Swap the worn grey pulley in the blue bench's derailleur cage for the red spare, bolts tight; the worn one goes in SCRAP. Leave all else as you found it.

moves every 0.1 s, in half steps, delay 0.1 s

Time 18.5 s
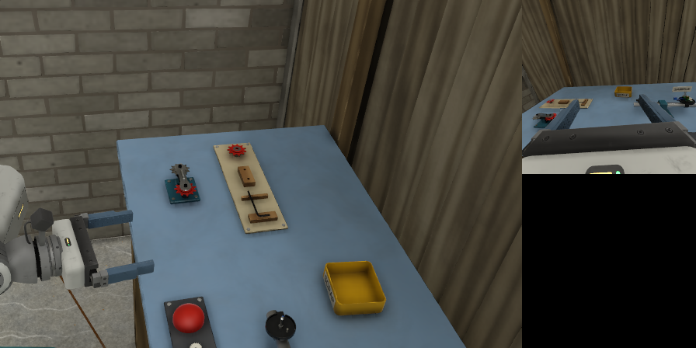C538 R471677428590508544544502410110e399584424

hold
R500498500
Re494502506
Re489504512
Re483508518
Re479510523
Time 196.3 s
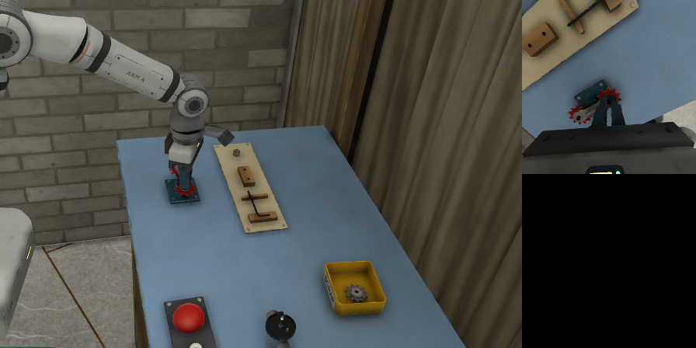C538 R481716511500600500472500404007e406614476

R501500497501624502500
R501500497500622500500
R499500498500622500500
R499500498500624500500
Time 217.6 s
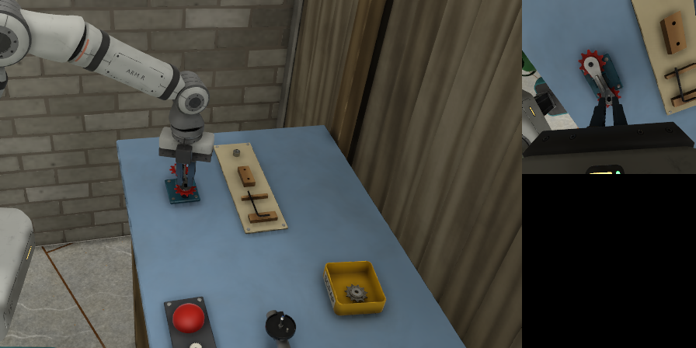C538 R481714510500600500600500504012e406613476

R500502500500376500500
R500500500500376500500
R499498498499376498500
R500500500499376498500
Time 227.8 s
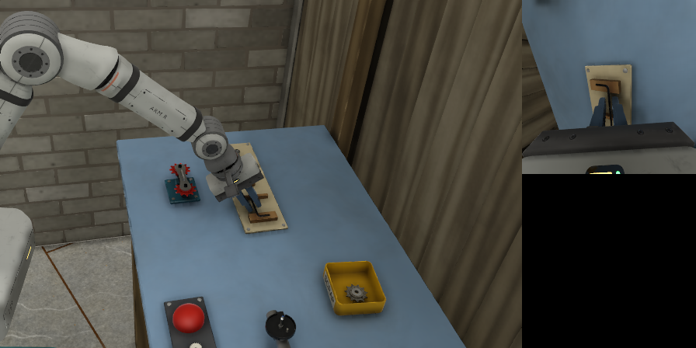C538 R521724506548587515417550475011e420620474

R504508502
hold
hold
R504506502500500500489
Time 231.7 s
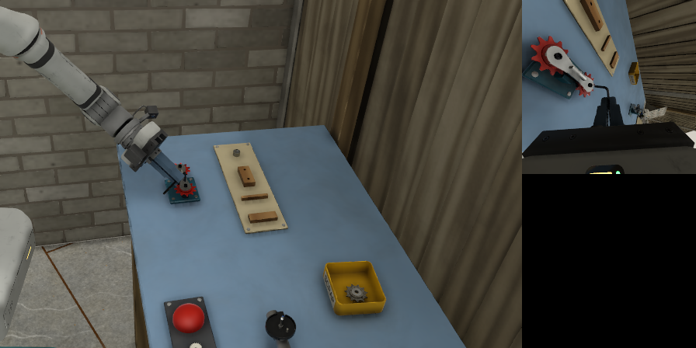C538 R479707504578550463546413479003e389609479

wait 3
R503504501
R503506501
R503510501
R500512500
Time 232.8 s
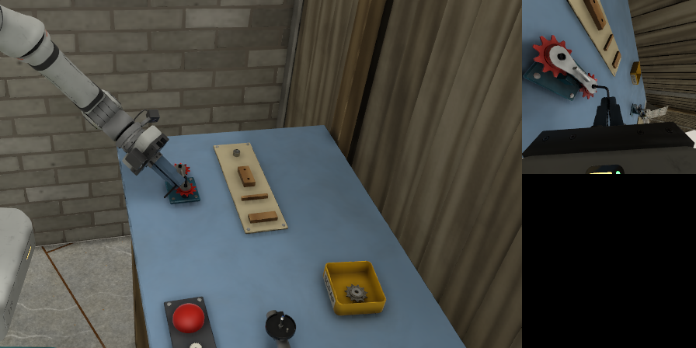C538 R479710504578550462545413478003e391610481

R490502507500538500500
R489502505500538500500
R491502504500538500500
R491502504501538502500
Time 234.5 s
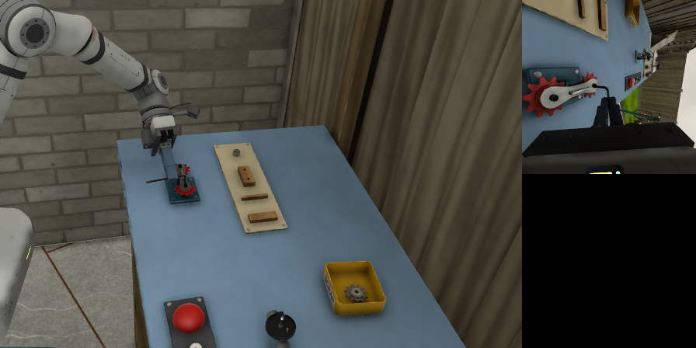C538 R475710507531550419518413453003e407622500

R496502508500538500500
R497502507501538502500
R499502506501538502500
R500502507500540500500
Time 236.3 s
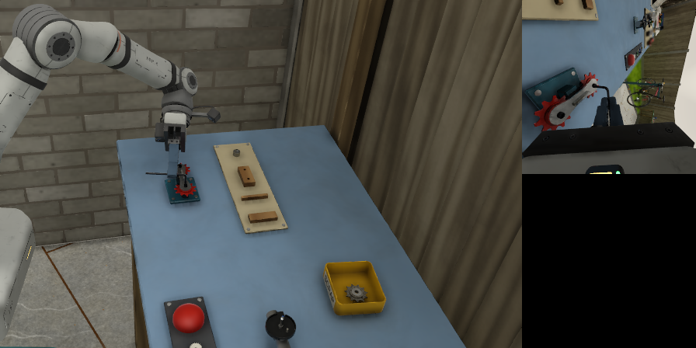C538 R474709509504550414503413450003e416629505

hold
hold
hold
R502498499503496501500
R501498497506488501500
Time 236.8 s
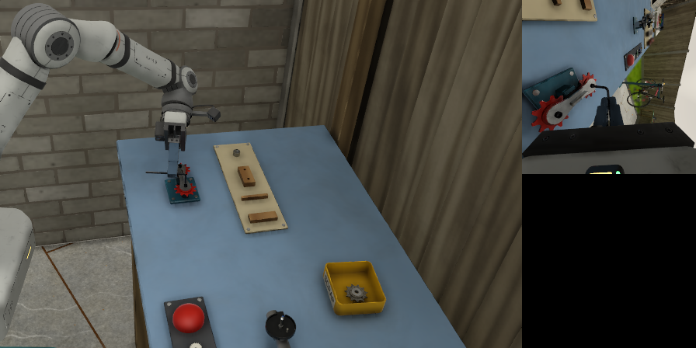C538 R474709509504550414503413450003e416629504

R502498492509478503500
R503498491512468504500
R504498488515460505500
R506498487514454503500
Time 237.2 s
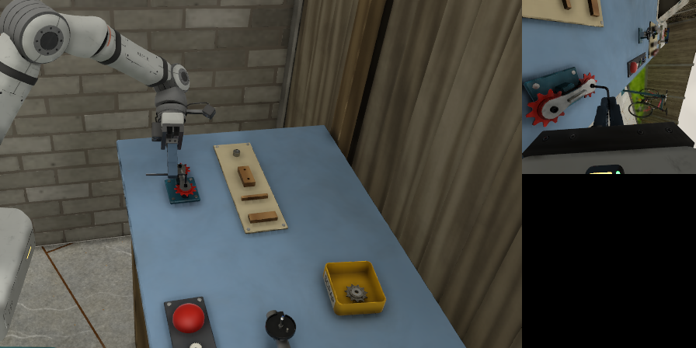C538 R474709508515555418513417446003e411624501

R508496487513450501500
R510498489509448499500
R508498490503448498500
R509498492498448494500
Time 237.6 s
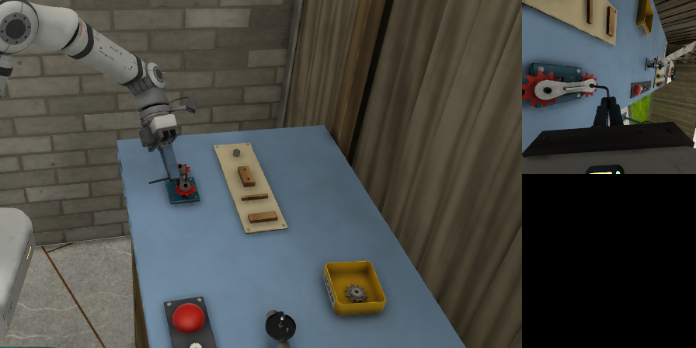C538 R476708505541562433533422447003e401615491

R510496493496450491500
R509496496493452490500
R508496497491456489500
R506496498490462488500
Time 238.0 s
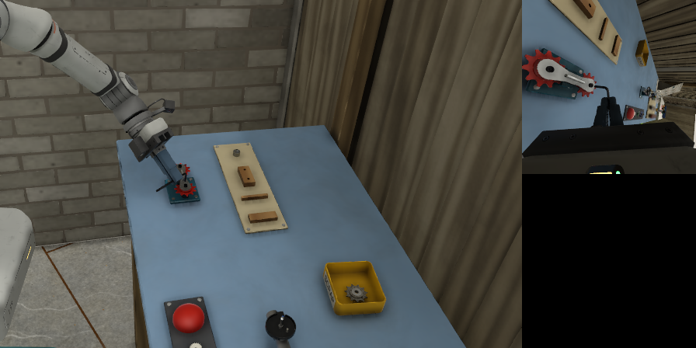C538 R478708504565558451545418464003e392611483

R504496499492474491500
R503498501494484494500
hold
hold
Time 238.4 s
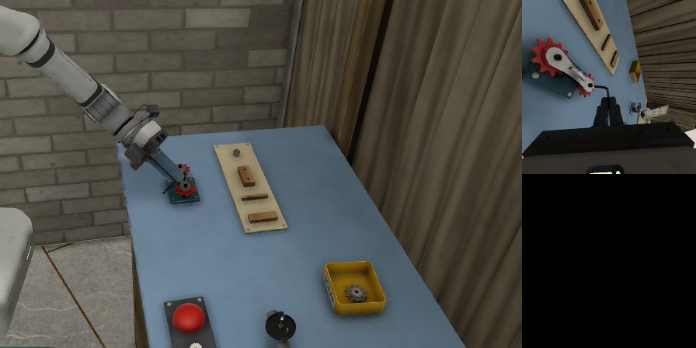C538 R479707504578551463546414479003e389609479

hold
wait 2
R502504499
R503508498
R504510499
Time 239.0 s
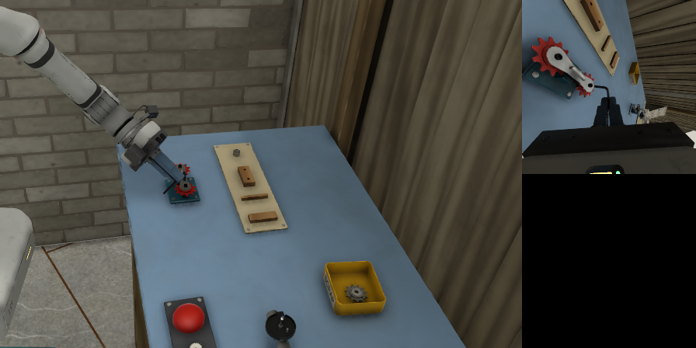C538 R479707504578550463546414479003e390609479

R502512499
R502510499
R500506500500502500500
R498502501502514499500
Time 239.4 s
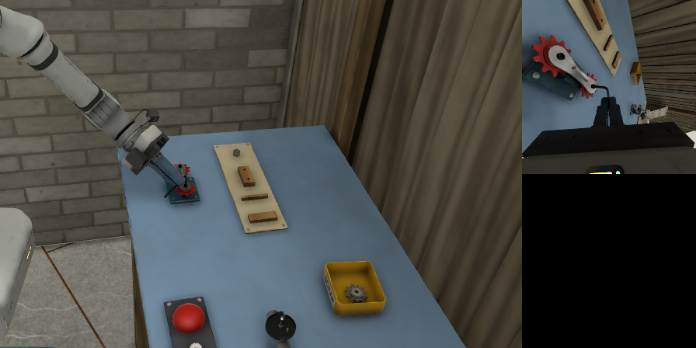C538 R480710503578550463546414479003e391610481

R492502503500530500500
R491502504500538500500
R489502505500538500500
R489502505500538500500
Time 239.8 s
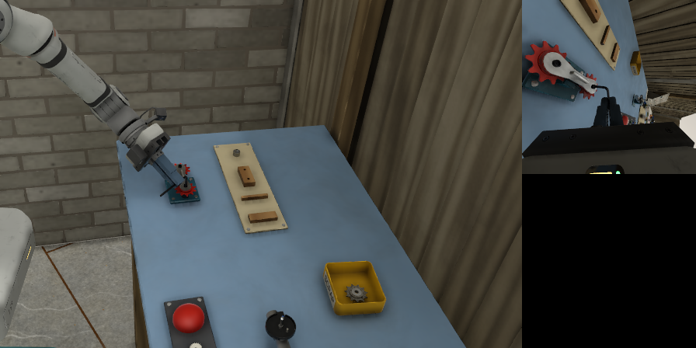C538 R478710504571550450541413471003e394612486

R491502504498538501500
R492500505498538501500
R494500506501538502500
R493502507501540502500
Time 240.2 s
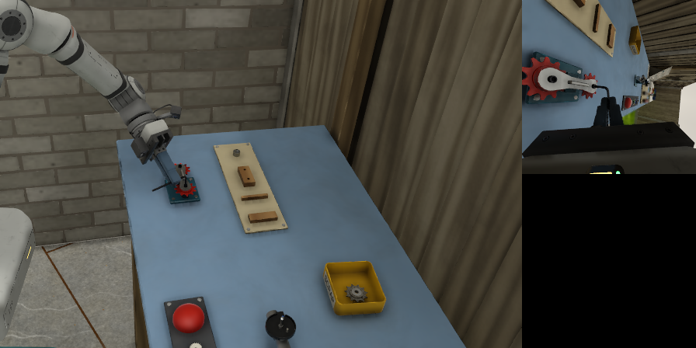C538 R476710505555550433532413462003e400616494

R493502507500536500500
R494502506500522500500
hold
hold
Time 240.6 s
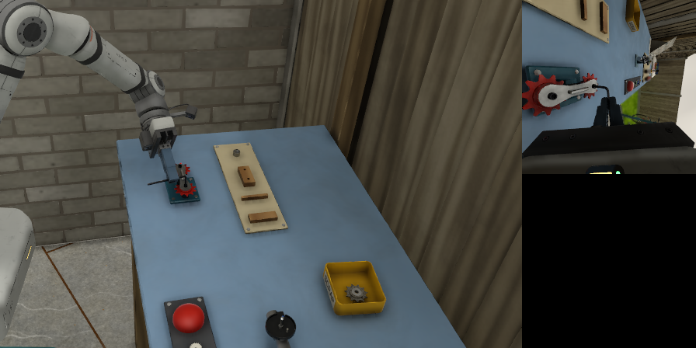C538 R475710506537550421521413455004e406621499

hold
R499500503500516500500
R497498507500532500500
R494500509500538500500
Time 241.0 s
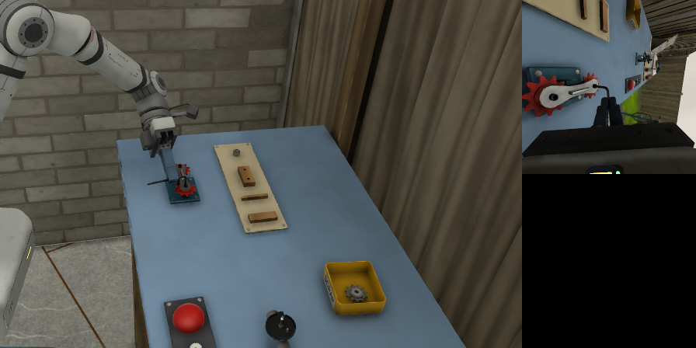C538 R475710506534550420519413454004e407622500

R494500509500536500500
R496500508500538500500
R496500508500538500500
R497500509500538500500
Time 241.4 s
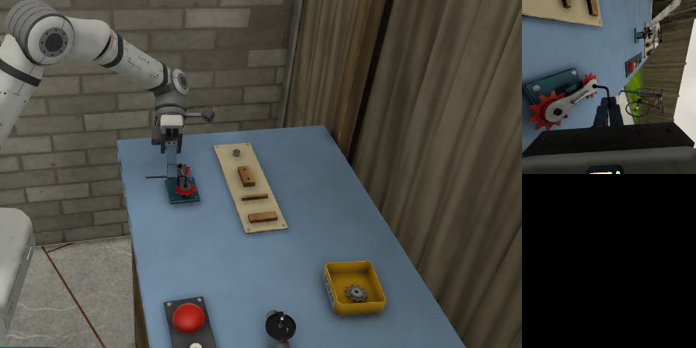C538 R474710508510550414506413451004e414628504

R498500508500534500500
R499500503500514500500
R501502497502492499500
R501502494502478499500
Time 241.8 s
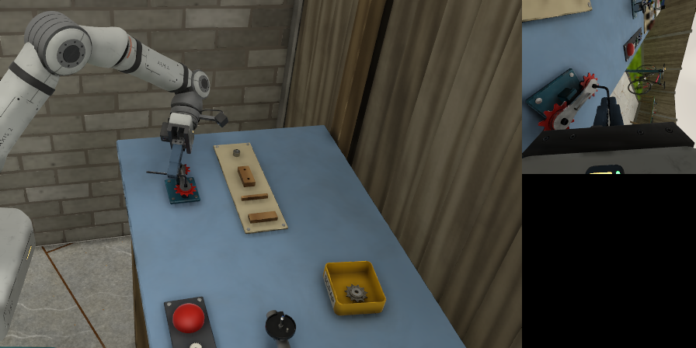C538 R474710510492549413496413451004e420633506

R501502494500478500500
R501500497500486500500
hold
hold
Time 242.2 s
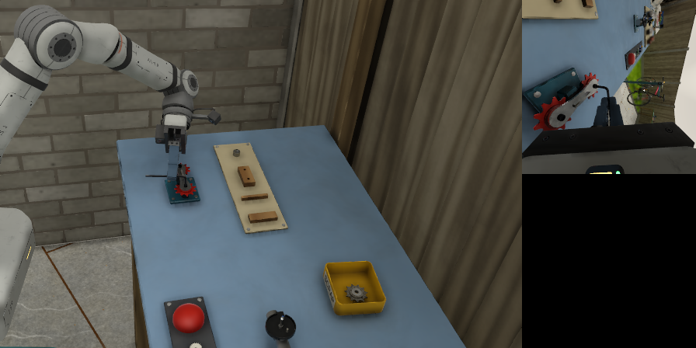C538 R474710509504550413502413450003e417630505

R500500500500498500500
hold
hold
R500500500504500499500
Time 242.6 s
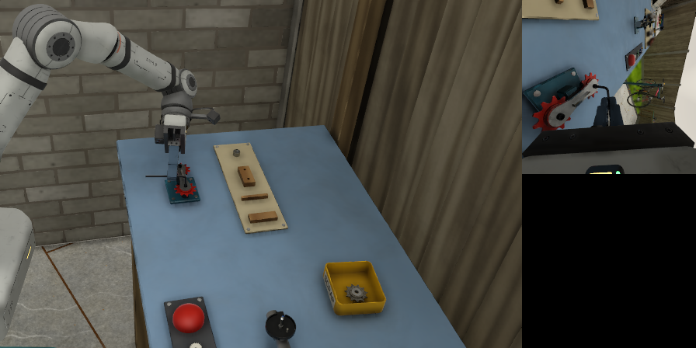C538 R474711509505550414503413450003e416629505

R501500502510500501500
R501500502520500501500
R501500502527500501500
R501502502534498501500
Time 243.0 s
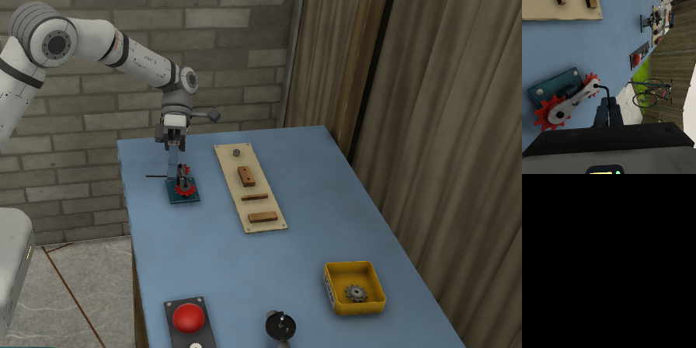C538 R474711509504558419504419442004e415627503

R501502502539498501500
R501502504542498501500
R501502504543498503500
R502502503543498503500
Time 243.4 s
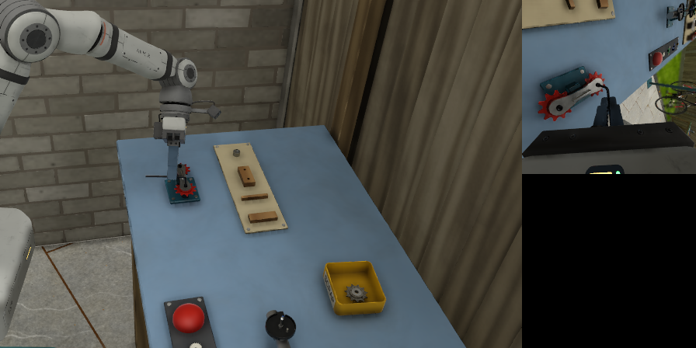C538 R474711509504578438505438422004e410621494

R501502502542498501500
R501502502542498501500
R502502503542498501500
R504502502540500502500
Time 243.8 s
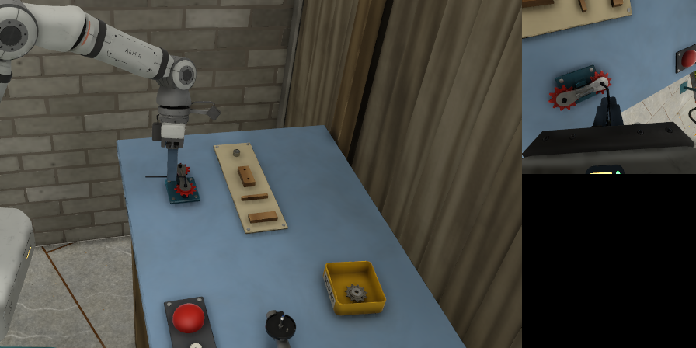C538 R474712510503593464507464407004e405615484

R503500501540500502500
R503500501537500502500
R504500499532498501500
R504500499522500500500
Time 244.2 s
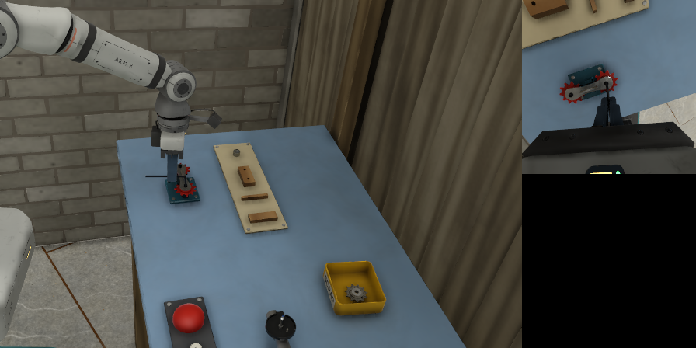C538 R474712510500600491508491401003e401612476

R503500501513500498500
R503500501506500498500
hold
hold
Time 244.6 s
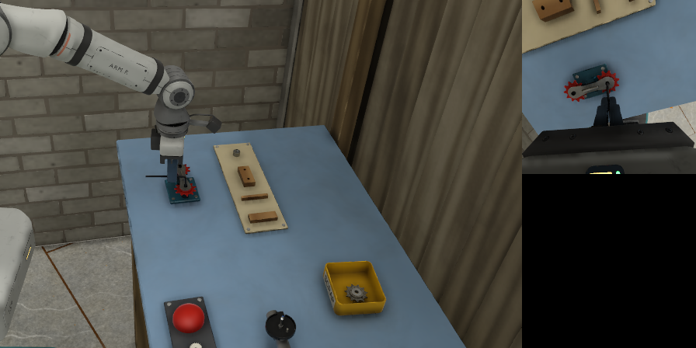C538 R474712510500600500508500400003e399611473

R502502503500514500500
R503502508500530500500
R503502512500550500500
R505502516500564500500
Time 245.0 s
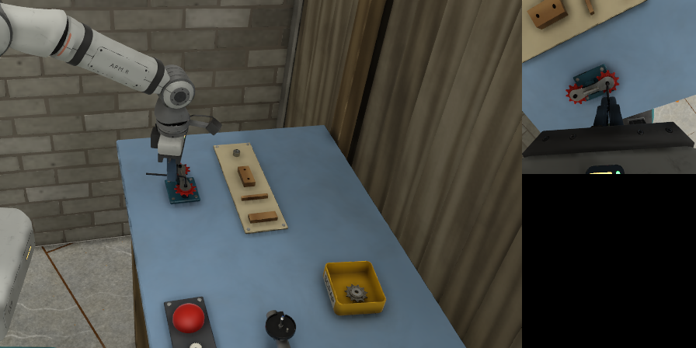C538 R474712511500600501494501400003e399611473

R507502517500574500500
R509502518497578499500
R511502517497578499500
R513502516500578500500
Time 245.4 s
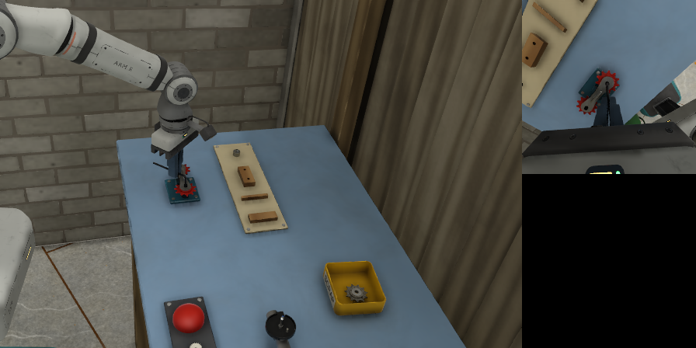C538 R475712515500600500446500416003e401612475

R516502513500578500500
R518502512500580500500
R518502510500580500500
R519504507499580498500
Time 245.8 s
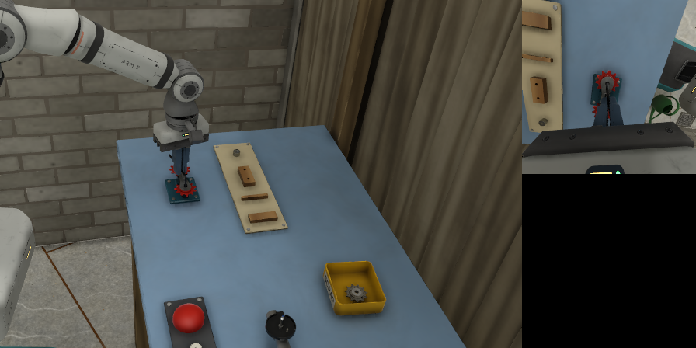C538 R478712517500600500411500455003e403613477

R520504506500580500500
R521504503500580500500
R522504500500580500500
R524504496500580500500
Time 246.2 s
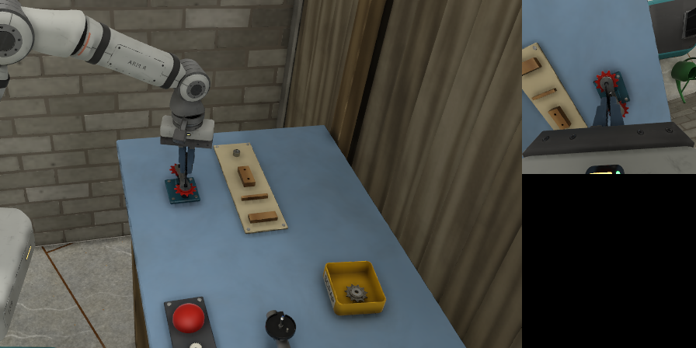C538 R481712518500600500400500507005e406614478

R524504494500582500500
R525504491500578500500
R522504490499564498500
R518502491497548499500
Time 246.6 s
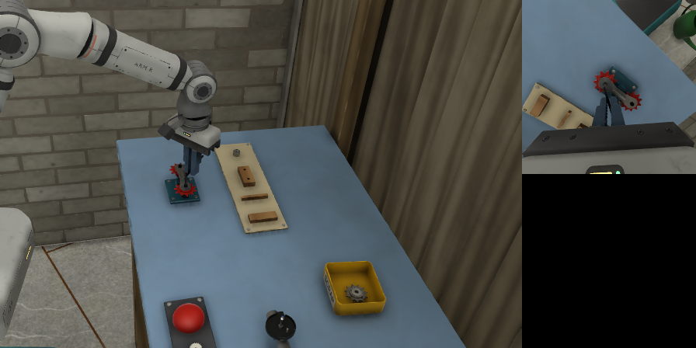C538 R484712517499600501417499555006e409615478

R513502491497528499500
hold
R510502493498508497500
R510502493498506497500
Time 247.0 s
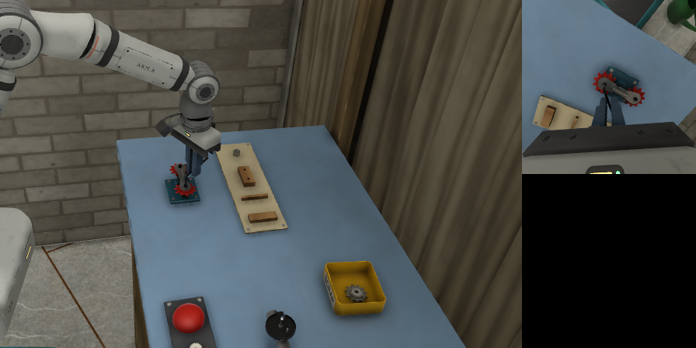C538 R485712517499600501425498567007e409615479

hold
R510504493499506498500
R513504491499518498500
R516504487497534499500
R520504482497556499500
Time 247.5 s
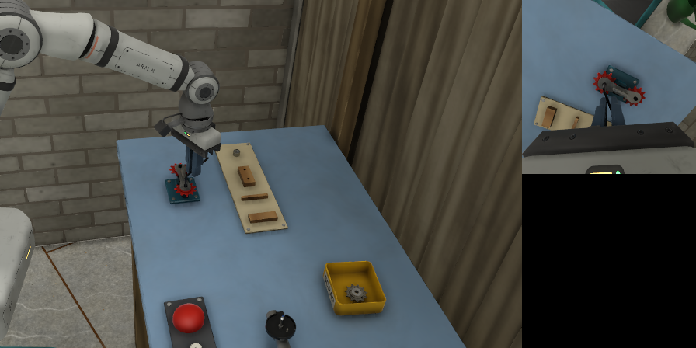C538 R485712517499600501428499569007e409615478

R522502476496572498500
R519502471496580498500
R516504466496580498500
R512504463497580499500
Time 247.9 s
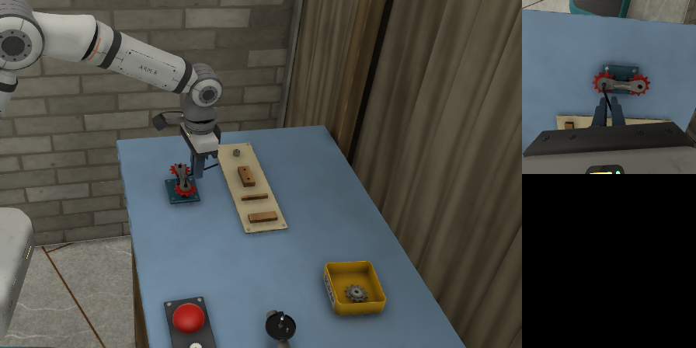C538 R487712515499600501463498593008e410616478

R507504460496582501500
R500504457494582502500
R495504456494582502500
R489504454493582504500
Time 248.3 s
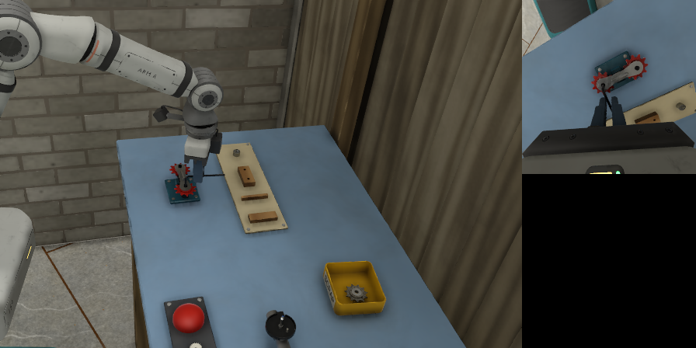C538 R488712512500600503516497599009e410615476

R483504456493580504500
R480504458492564505500
R479504464493546507500
R479504468493528507500
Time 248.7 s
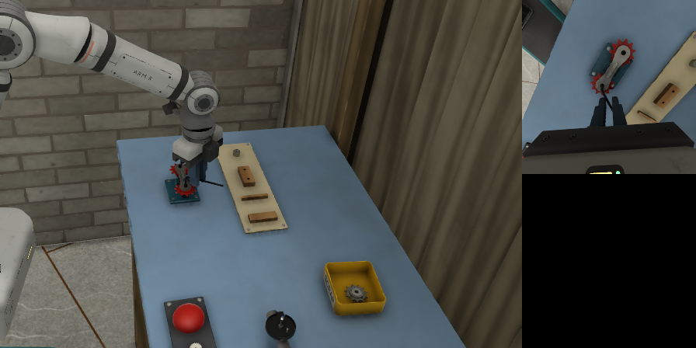C538 R488712509503600504561496579011e407614474

hold
hold
R484504475493494507500
R487504477492482505500
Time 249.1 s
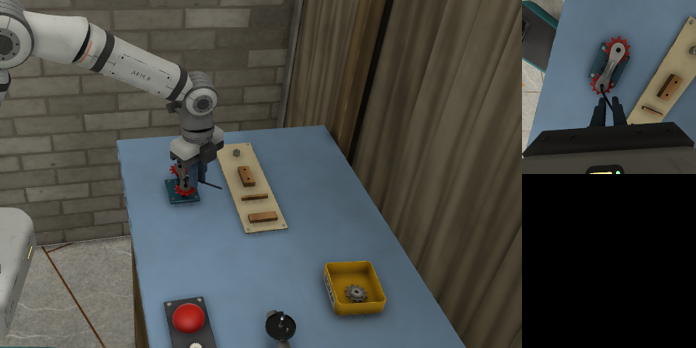C538 R488712508503600504569495573011e407613474

R490504481492474505500
R495504484492468505500
R496504491492466505500
R499504496493464504500
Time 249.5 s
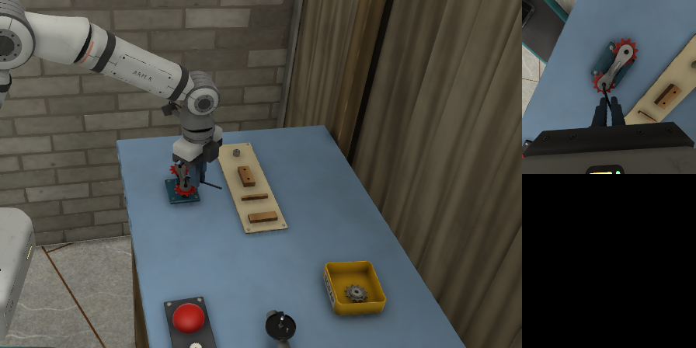C538 R488712508502600503553497585007e408614474

R500504500495464503500
R502504506497466502500
R503504508497474502500
R502502506497482499500
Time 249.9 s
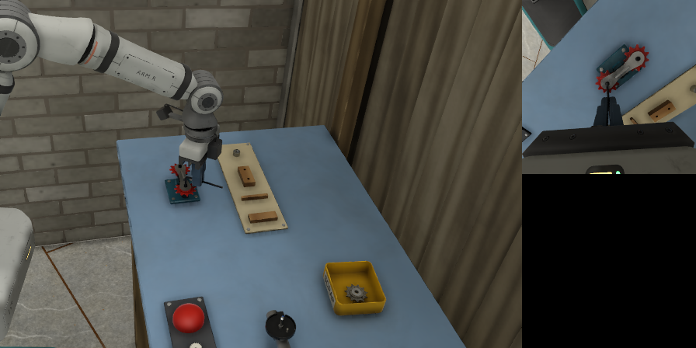C538 R488712509500600501529499596003e410615475

R501502504497490499500
hold
hold
hold
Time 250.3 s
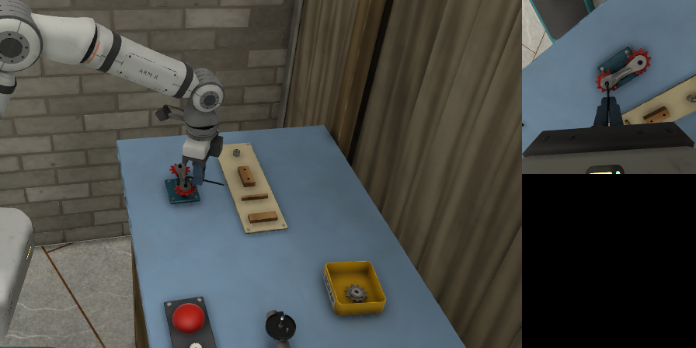C538 R488712510500600500520500598003e410615476

R500500500
R498496501
R498492501
R498490501
R500492500
R500494500
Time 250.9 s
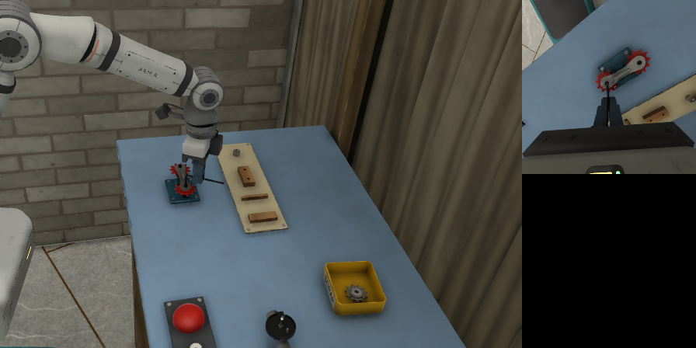C538 R488711510500600500520500598003e410615476

R500496500
hold
hold
R500496500500498500500
R498494501500494500500
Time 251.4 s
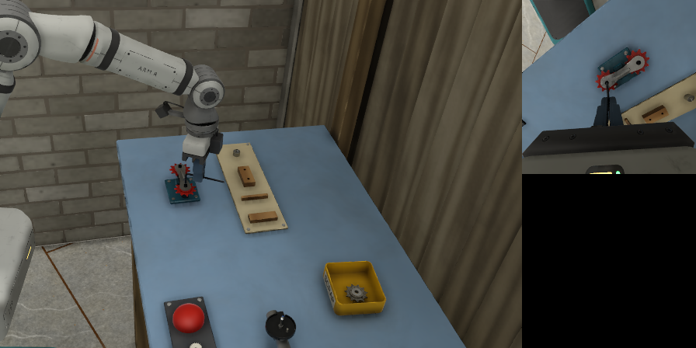C538 R488710510500600500520500598003e409615476

R500490507500480500500
R498490516500462500500
R496492527500438500500
R490494535499418498500
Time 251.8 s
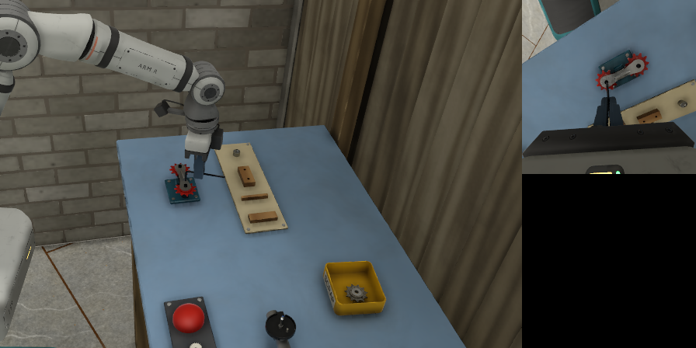C538 R488708511500600500506500600003e409615476

R486496540499404498500
R481498541497398499500
R479500538497396499500
R474500534497394499500
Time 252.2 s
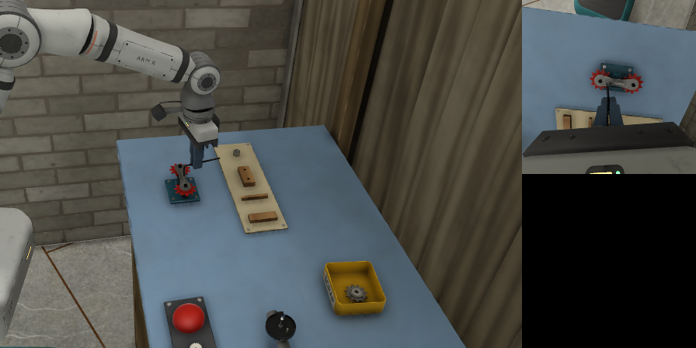C538 R486707519501600499444501583003e408615479

R471500529498392501500
R469500525498392501500
R468500521498394501500
R467498515497394499500
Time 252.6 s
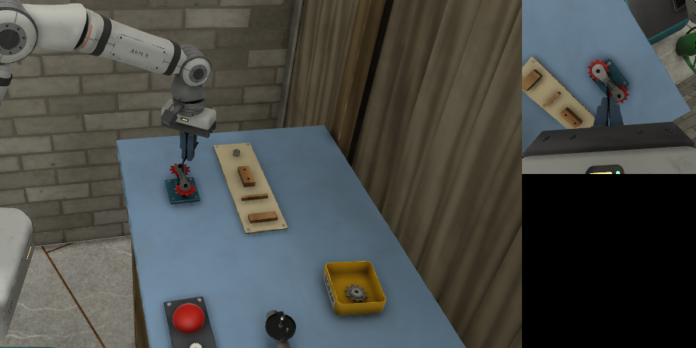C538 R480708525501600498402502521003e406614481

R469498511497394499500
R468500506498394501500
R472500501497394502500
R474500498497392502500
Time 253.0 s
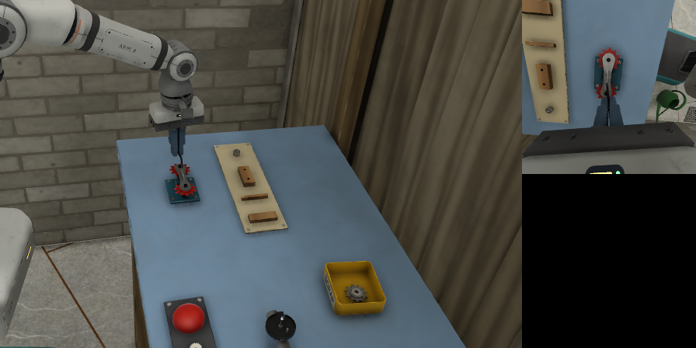C538 R473707528502600498415501448003e401613480

R482498495496392501500
R485500491496396501500
R490500492497402502500
R495500492497412502500
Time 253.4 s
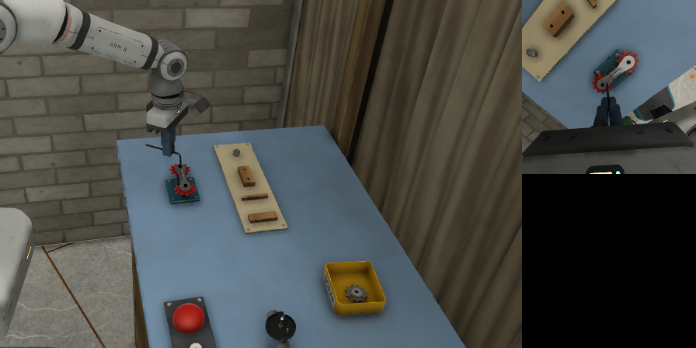C538 R469707527503600497475498403003e398611479

R498502494498434501500
R499504496498456501500
R501506497500478500500
R502506499500492500500
